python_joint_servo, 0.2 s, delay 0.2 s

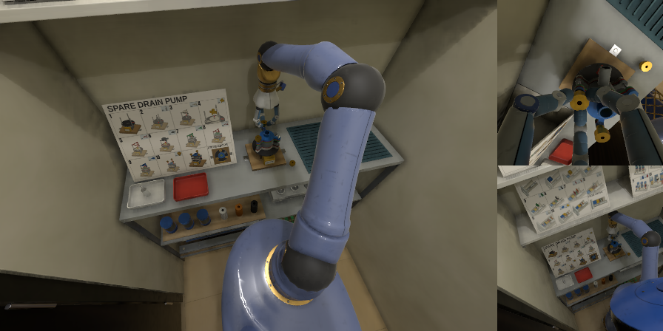R joints 29 36 40 81 -24 71 -172, 575 -31 151, 0 0 -100, -100 -9 0, 19, tips 0 -18 145, 15 8 147, -15 9 146. Torso joints 511. Base. Head -11 55. Camera 11 138 675, 57 -11 -82, -18 -98 0
arm.servo_j([0.514, 0.633, 0.702, 1.420, -0.412, 1.244, -3.008])
arm.gripper.move(0.019)
arm.move_thumb(0.000, -0.018, 0.145)
arm.move_index(0.015, 0.008, 0.147)
arm.move_middle(-0.015, 0.009, 0.146)
torso.move(0.511)
base.move(0.000, 0.000, 0.000)
head.move(-0.185, 0.953)

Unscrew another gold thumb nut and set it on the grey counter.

arm.servo_j([0.535, 0.624, 0.740, 1.397, -0.419, 1.285, -2.991])
arm.gripper.move(0.004)
arm.move_thumb(0.000, -0.007, 0.140)
arm.move_index(0.000, -0.002, 0.138)
arm.move_middle(0.000, 0.000, 0.137)
